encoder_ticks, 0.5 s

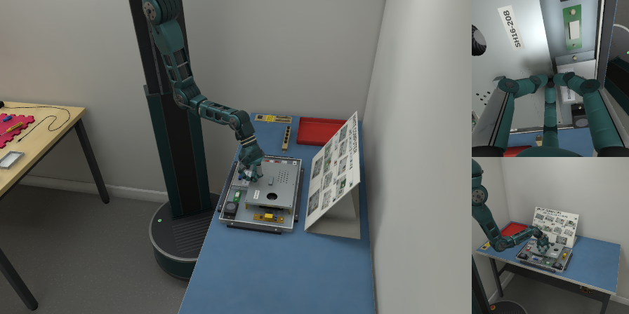R joints -34 6 87 -11 -54 -162, 423 208 71, 0 0 -100, -94 -33 0, 12, tips 0 -14 152, 12 7 153, -12 7 153. Torso joints 825. Base. Camera 1478 -144 1043, -76 21 -62, 30 95 -5
1664,2114,3039,1919,1430,201,12,0,-14,152,12,7,153,-12,7,153,825,0,0,2048

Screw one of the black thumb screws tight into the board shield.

1582,2200,2921,1607,1139,886,0,0,-3,146,-2,-1,143,3,-1,143,825,0,0,2048
